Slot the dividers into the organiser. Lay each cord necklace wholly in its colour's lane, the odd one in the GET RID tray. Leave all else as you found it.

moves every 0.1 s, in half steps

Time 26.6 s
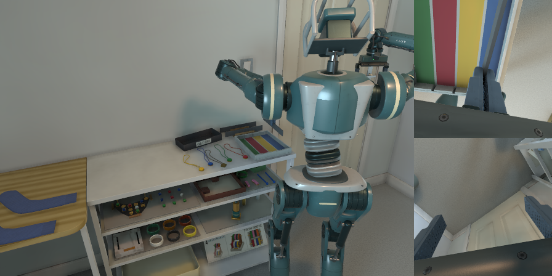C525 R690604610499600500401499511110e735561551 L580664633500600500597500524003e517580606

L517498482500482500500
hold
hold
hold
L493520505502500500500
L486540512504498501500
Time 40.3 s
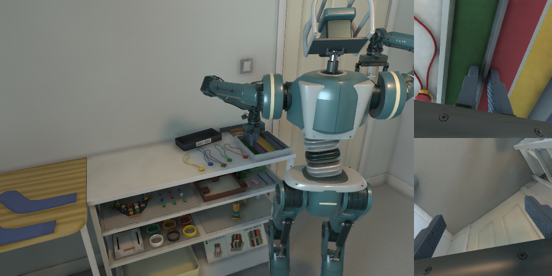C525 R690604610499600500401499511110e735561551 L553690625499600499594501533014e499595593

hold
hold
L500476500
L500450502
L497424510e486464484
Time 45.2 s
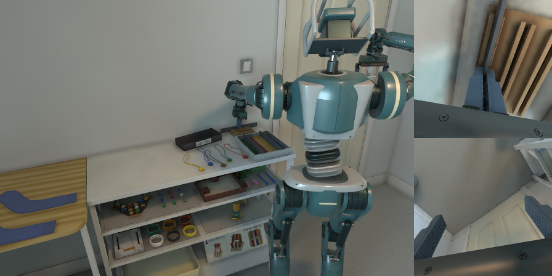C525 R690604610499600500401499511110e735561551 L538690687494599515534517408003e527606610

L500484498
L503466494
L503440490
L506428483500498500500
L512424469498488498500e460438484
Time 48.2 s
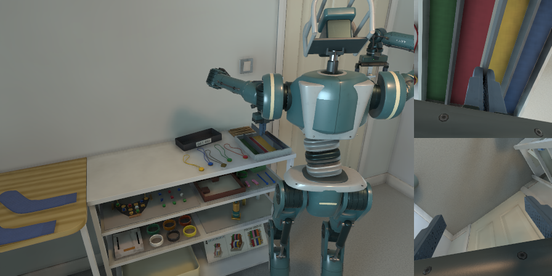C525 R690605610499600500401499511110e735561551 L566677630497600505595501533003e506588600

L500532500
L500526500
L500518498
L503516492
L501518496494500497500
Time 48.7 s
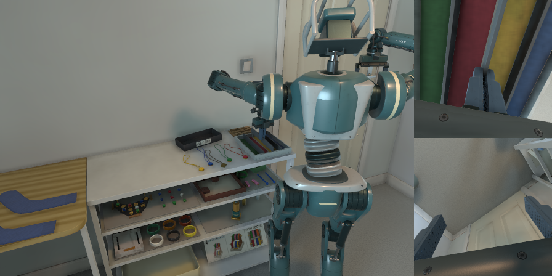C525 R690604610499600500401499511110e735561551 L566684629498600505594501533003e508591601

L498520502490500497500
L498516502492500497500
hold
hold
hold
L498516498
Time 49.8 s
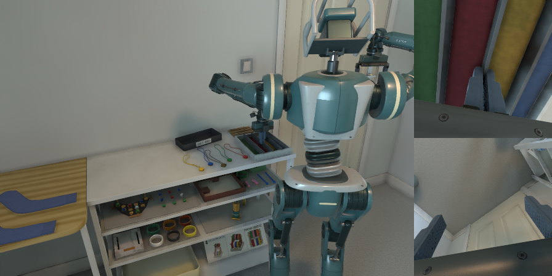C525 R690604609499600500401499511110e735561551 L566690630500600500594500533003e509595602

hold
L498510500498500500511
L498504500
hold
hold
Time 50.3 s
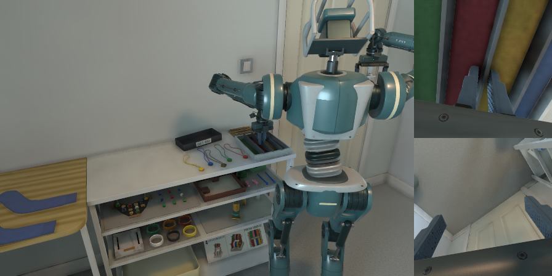C525 R690605610499600499401499511110e735561551 L566690630500600499594501533014e509595602

hold
L500498500
hold
hold
L500478500
Re500500502 L498456498e491472493
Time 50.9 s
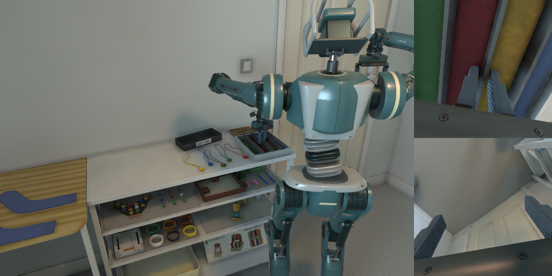C525 R690604610499600500401499511110e735561551 L566689629500600499594500533014e509594602

L489436490
L475432478500500502518
L453454463500500500500
L435482446
L424504437e427520417
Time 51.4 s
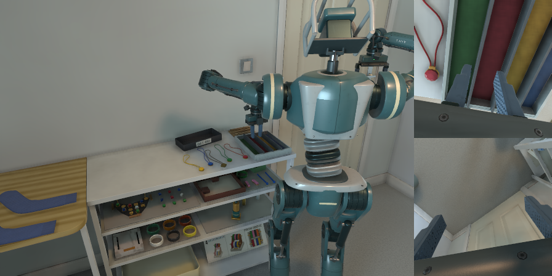C525 R690605610499600500401499511110e735561551 L555676621500600500594500533032e497588591

L424508437500498500500
L428510439
Re502500500 L437508447e452520410
L447508458
L462506470
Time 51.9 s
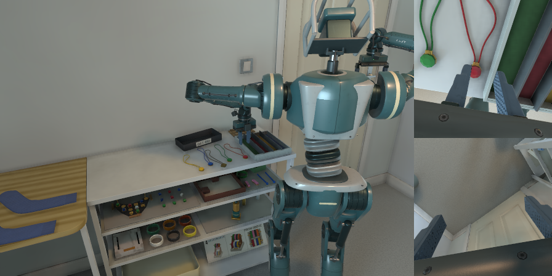C525 R690604610499600500401499511110e735562551 L538678607500600500594500534032e483594568

L482502485
L495500495500500500500
hold
hold
L503520496500498500492
L503538492
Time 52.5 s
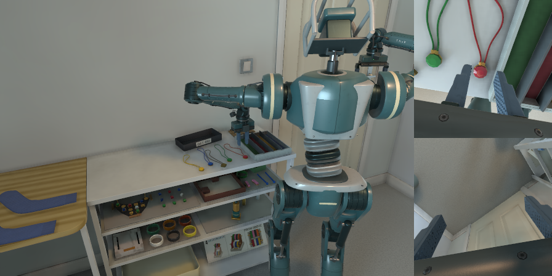C525 R690604610499600500401499511110e735562551 L537680606500600500594500534032e481594565

L503546490
L503544496
L502542498
L502540498e505518511
L500538500e505516511
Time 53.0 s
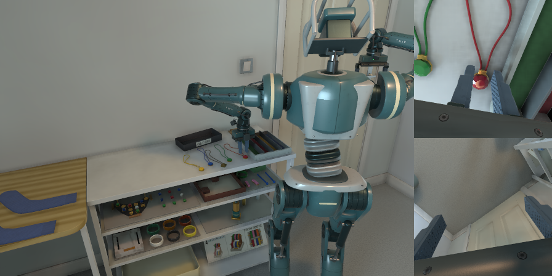C525 R690605610499600500401499511110e735562551 L537691604500600500594500534024e483597570

L500532500
L500518502
hold
L500502500
L500502500500500500475
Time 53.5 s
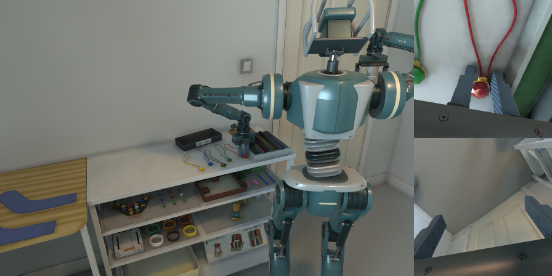C525 R690604610499600500401499511110e735562551 L537695604500600500594500534024e484599572

hold
hold
hold
hold
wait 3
L501496504
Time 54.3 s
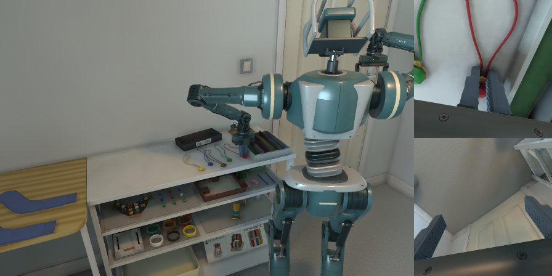C525 R690604610499600500401499511110e735562551 L537695604499600500594501535011e484599572

L499490510
L489480519
L485470524
L479458533
L474446543
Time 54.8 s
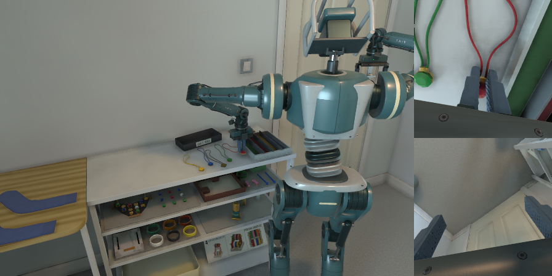C525 R690604610499600500401499511110e735562551 L534689610500600500594500534011e483597569

L467434550
L462428557
L461422561502502500500
L461420565
L461418563
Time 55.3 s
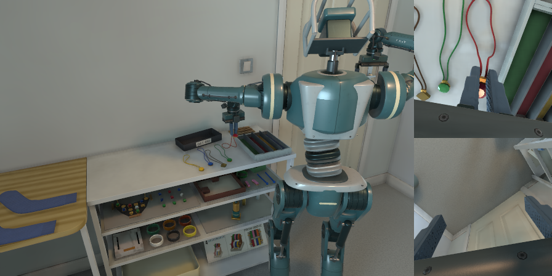C525 R690604610499600500401499511110e735562551 L525670624500600501594500534011e482593567

L463416561
L468414554500500502500e509478519
L477414547e509474519
L492418541
L507426535
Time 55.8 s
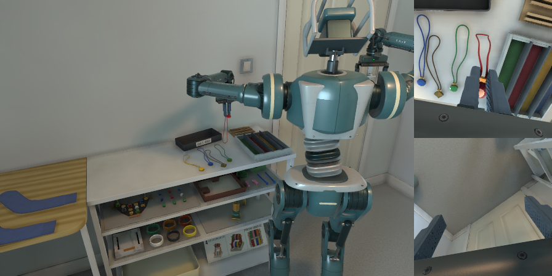C525 R690605610499600500401499511110e735562551 L518648638500600500594500534011e484588571

L528434532
L548442529500502500500
L567454528
L579466527
L583480528
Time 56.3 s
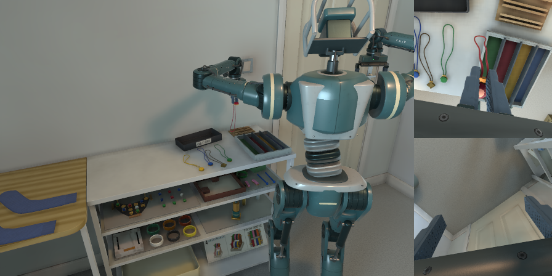C525 R690604610499600500401499511110e735562551 L530635645500600500594500533011e491582583

L583496526e545478553
L572512522e540484544
L558522518e533500537
L543538510e524508528
L530550504e516512518
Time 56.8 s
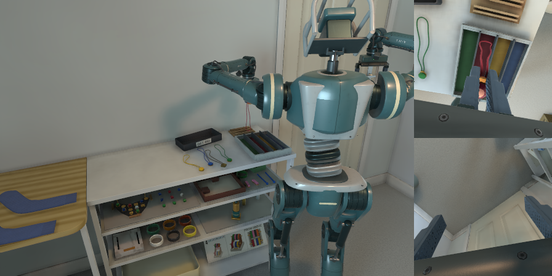C525 R690604610499600500401499511110e735562551 L549637651500600500594500533011e501580594

L519562493e505520509
L515568480
L513572465
L514572456
L520572444
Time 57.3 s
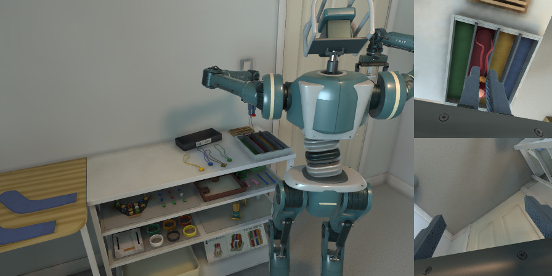C525 R690604610499600500401499511110e735562551 L553655645500600500594500533011e500586594

L524572433
L527570425
L527570421
L527570419
L527570423e502524502
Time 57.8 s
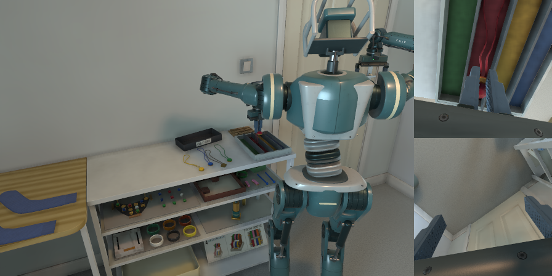C525 R690604610499600500401499511110e735562551 L559672628499600501594500533011e498594592

L524566433498500498500e505524505
L520560442e511528508
L517554452e509526507
L513546463
L509534477
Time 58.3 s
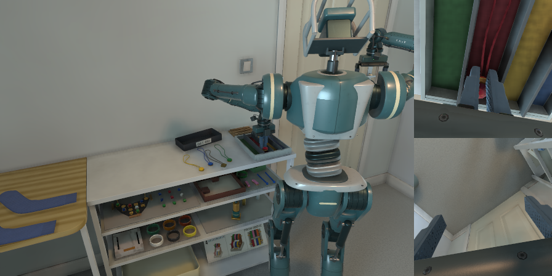C525 R690605610499600500401499511110e735562551 L565689612500600500594500533011e500600594

L504526486
L503518494
L500510498
L500504500
hold
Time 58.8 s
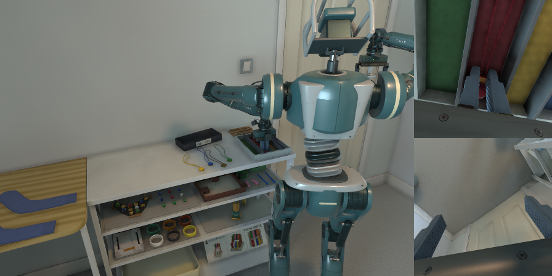C525 R690604610499600500401499511110e735562551 L566693610500600500594500533011e501603595

hold
hold
L500500500500500500510
L500500500500500500504
hold
hold
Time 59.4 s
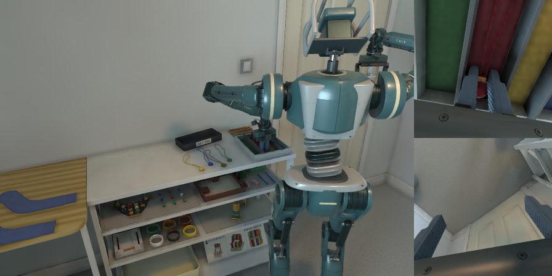C525 R690604610499600500401499511110e735562551 L566693610500600500594500533015e501603595

hold
hold
L500476500
L498450500
L490424499
L475418494500502502517
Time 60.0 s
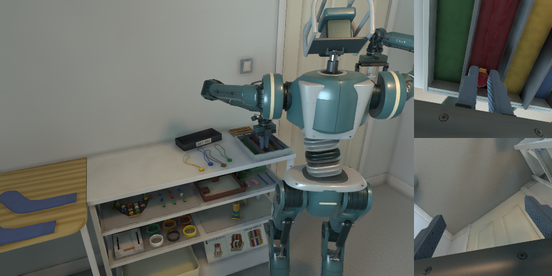C525 R690605610499600500401499511110e735562551 L565684609500600500594500533015e498599592

L443440488
L414472480
L396496475
L394504475
L396508475500502500500
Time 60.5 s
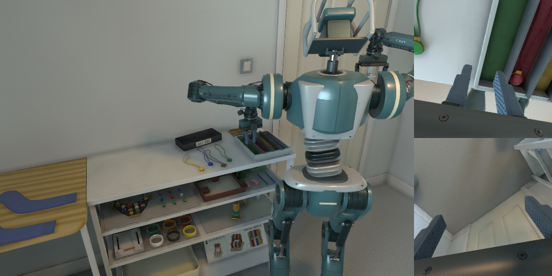C525 R690604610499600500401499511110e735562551 L546676605500600500595500532032e483595570

L396508475
L398508478
L404508480
L426506484
L447504489e499504449
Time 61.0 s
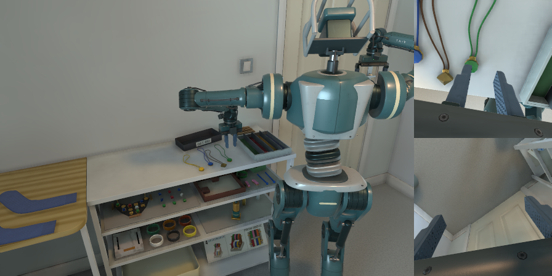C525 R690604610499600500401499511110e735562551 L519678599500600500595500531032e477595544

L473502494e500506474
Le501506490
hold
hold
L500524500500500500492
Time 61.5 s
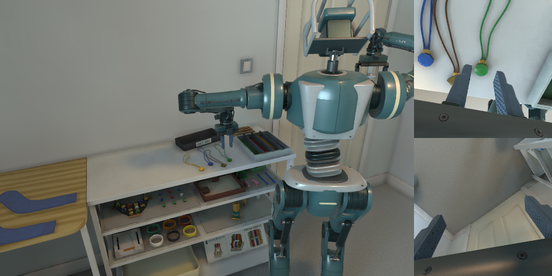C525 R690604610499600500401499511110e735562551 L516678598500600500595500531032e477596540

L502548500500498500500
L502562498
L502562498500498500500
L502554498
L502540500
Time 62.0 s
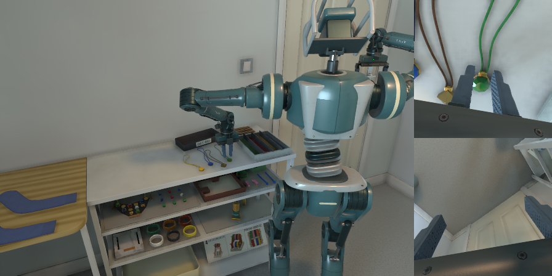C525 R690604610499600500401499511110e735562551 L516693598500600500595500532024e477596549

L500522500
hold
hold
L500502500500498500476
hold
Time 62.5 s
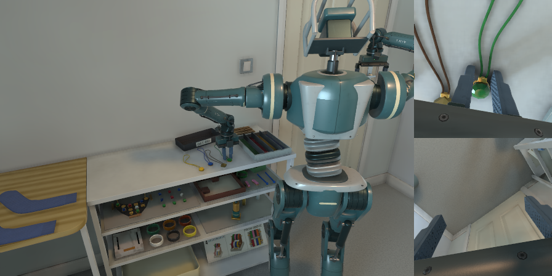C525 R690604610499600500401499511110e735562551 L516695598499600500594501533022e478596551

hold
hold
hold
hold
L503496505
L501490510
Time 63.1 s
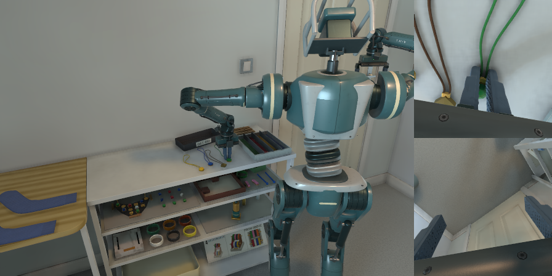C525 R690605610499600500401499511110e735562551 L516695598499600500594501533011e478596551

L493480519
L490470529
L486458540
L483446548
L478436557
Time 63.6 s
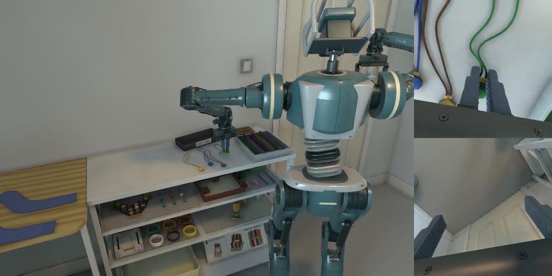C525 R690604610499600500401499511110e735562551 L513686606500600500594500533011e478595551

L477428565
L476422571500502502500
L474420573
L474418573
L476418569
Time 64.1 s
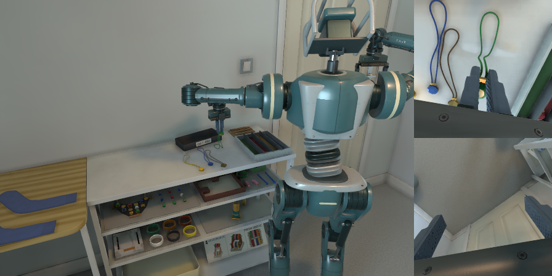C525 R690604610499600500401499511110e735562551 L507666624500600499595500533011e479593557

L479416564
L484416554
L498418546
L513424540
L532432533
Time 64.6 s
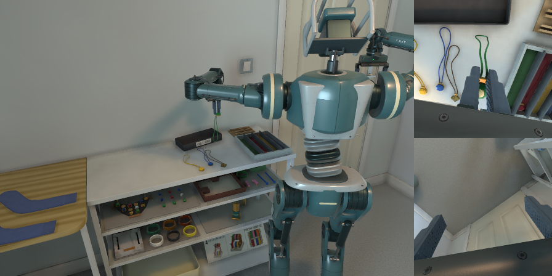C525 R690604610499600500401499511110e735562551 L505645638500600500595500533011e482589567

L549440527
L568452522
L582464520
L588480518e528478546
L586494518
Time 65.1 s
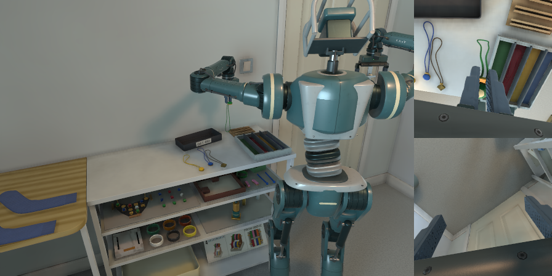C525 R690605610499600500401499511110e735562551 L523633644500600500595501533011e488584578

L574508516
L561522513
L545538508
L534550503
L521562491
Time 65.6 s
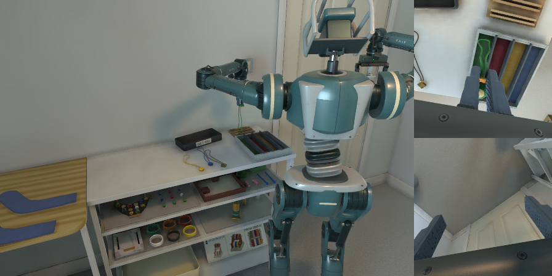C525 R690604610499600500401499511110e735562551 L538640647499600500594501533011e494585587

L515568480
L513572467
L516572458
L518574444e488516484
L521572434
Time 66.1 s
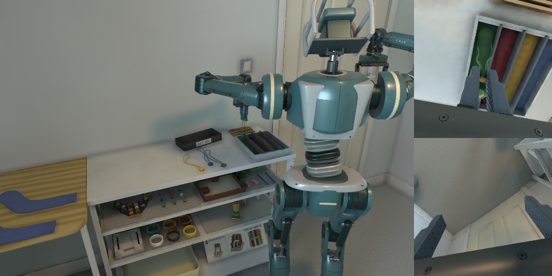C525 R690605610499600500401499511110e735562551 L542659638499600500595501533011e492590584

L527570425
L527570419
L527570419
L527568423500500498500
L524566431
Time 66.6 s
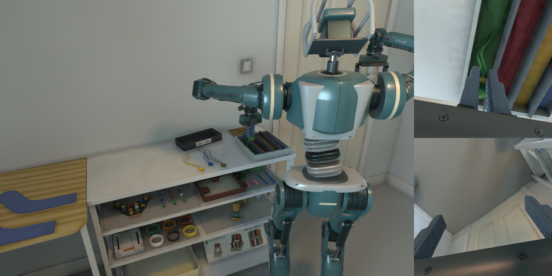C525 R690604610499600500401499511110e735562551 L549677618499600500595501533011e489596581

L520562440
L517556452
L513546463498500500500e511516512
L509536477e509510511
L506526487
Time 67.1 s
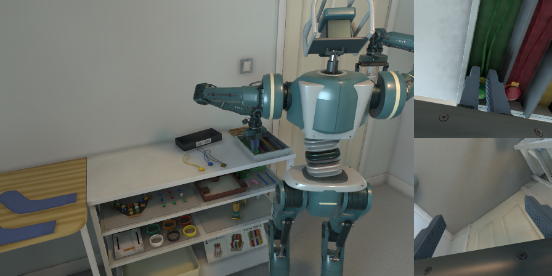C525 R690604610499600500401499511110e735562551 L553691606500600500595500533011e491601583

L501518494
L500510498
hold
hold
hold
L500500500500500500510
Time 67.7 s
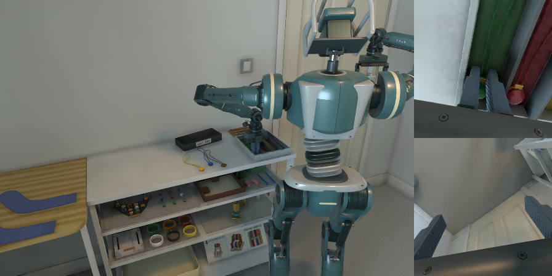C525 R690604610499600500401499511110e735562551 L553693605500600500595500533011e491602583

L500500500500500500504
hold
hold
hold
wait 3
L500476500
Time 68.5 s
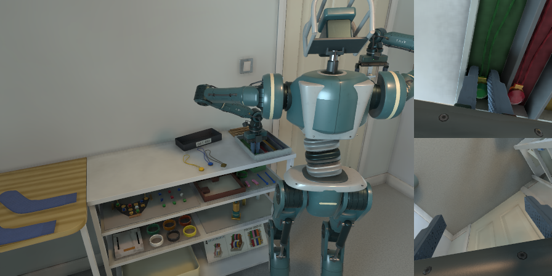C525 R690604610499600500401499511110e735562551 L553693605500600500595500533015e491602583

L498448500
L488424498
L473416494500500500517
L442440484
L413474476
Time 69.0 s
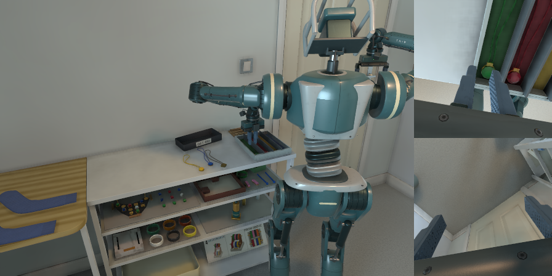C525 R690605610499600500401499511110e735562551 L547676604500600500594500533024e484596572

L397498473
L393504473
L393506473502500500500
L393506473e491496388
L395506471e500498399
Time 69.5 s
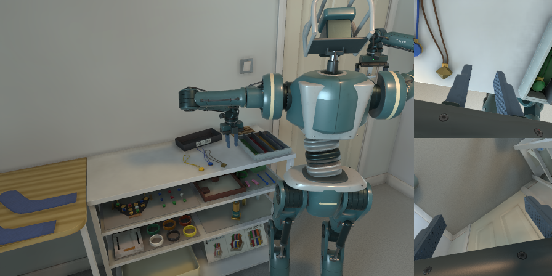C525 R690605610499600500401499511110e735562551 L519677596500600501594500533032e477594541

L395506473e506500412
L397506473e509498424
L403508474e511500439
L422506479500502502500
L445502486
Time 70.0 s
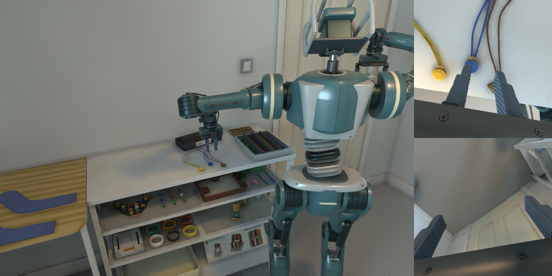C525 R690604610499600500401499511110e735562551 L494678589500600500595500532032e478594522

L473502494
L490500499
L500500500
hold
L500504500500500500492
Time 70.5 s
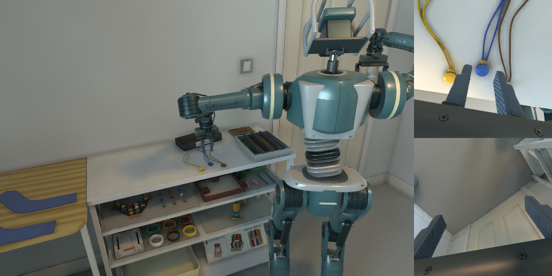C525 R690604610499600500401499511110e735562551 L491678589500600500595500532032e479594521

L502524500500498500500
L504546499
L504560499500498500500
L504562499500498500500
L502554500
